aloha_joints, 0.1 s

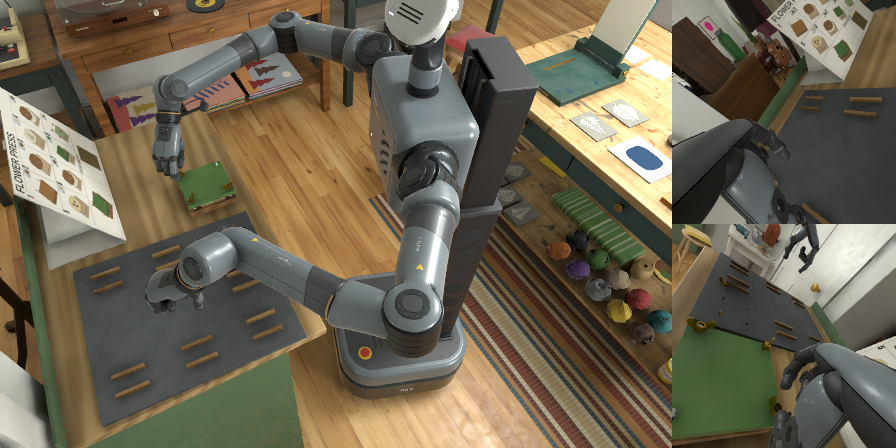R joints 64 61 -63 83 116 -56 -52, 639 -182 65, 3 7 -100, 25 96 7, 13, tips 17 26 107, 26 67 109, 6 43 74, -13 40 66. L joints 50 87 -51 117 72 -54 35, 598 281 152, -1 0 -100, -97 25 1, 37, tips 17 -10 123, 27 -82 125, 6 -44 75, -13 -41 67. Torso joints 647. Base. Camera 364 831 1046, -10 -62 -78, -99 15 0
[0.874, 1.514, -0.886, 2.045, 1.250, -0.936, 0.620, 0.38, 0.017, -0.010, 0.123, 0.027, -0.082, 0.125, 0.006, -0.044, 0.075, -0.013, -0.041, 0.067, 1.117, 1.070, -1.104, 1.451, 2.024, -0.986, -0.909, 0.14, 0.017, 0.026, 0.107, 0.026, 0.067, 0.109, 0.006, 0.043, 0.074, -0.013, 0.040, 0.066, 0.647, 0.000, 0.000, 0.000]

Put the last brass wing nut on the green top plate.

[0.868, 1.513, -0.890, 2.044, 1.243, -0.928, 0.621, 0.38, 0.017, -0.010, 0.124, 0.026, -0.083, 0.125, 0.006, -0.044, 0.075, -0.013, -0.041, 0.067, 1.145, 1.068, -1.111, 1.528, 2.032, -1.009, -0.905, 0.14, 0.017, 0.025, 0.107, 0.026, 0.067, 0.109, 0.006, 0.043, 0.075, -0.013, 0.041, 0.066, 0.650, 0.000, 0.000, 0.000]
